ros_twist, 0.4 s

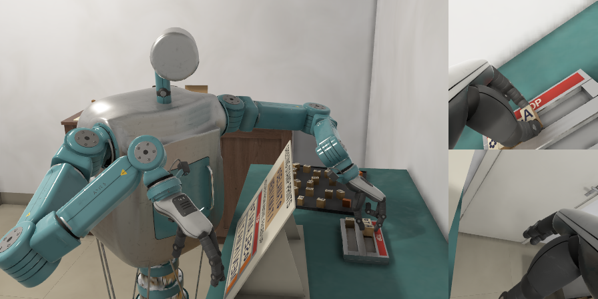R 468 -239 176, 0 0 -100, 100 0 0, 96, tips 15 -12 123, 21 106 124, 4 106 125. L 526 321 51, 12 -18 -98, -82 -57 0, 9, tips 15 -30 124, 15 -64 125, 6 -44 63. Base. Camera 1032 -710 650, -68 66 -32, 71 71 -3

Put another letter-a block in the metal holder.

right_twist: {linear: {x: 0.000, y: 0.000, z: 0.000}, angular: {x: 0.00, y: 0.00, z: 0.00}}
right_gripper: {position: 0.096}
right_thumb: {thumb_x: 0.000, thumb_y: 0.000, thumb_z: 0.000}
right_index: {index_x: 0.000, index_y: 0.000, index_z: 0.000}
right_middle: {middle_x: 0.000, middle_y: 0.000, middle_z: 0.000}
left_twist: {linear: {x: -0.003, y: 0.003, z: -0.032}, angular: {x: 0.00, y: 0.00, z: 0.00}}
left_gripper: {position: 0.000}
left_thumb: {thumb_x: -0.003, thumb_y: 0.017, thumb_z: 0.006}
left_index: {index_x: -0.002, index_y: -0.016, index_z: 0.006}
left_middle: {middle_x: 0.000, middle_y: -0.002, middle_z: 0.000}
cmd_vel: {linear: {x: 0.000, y: 0.000}, angular: {z: 0.000}}
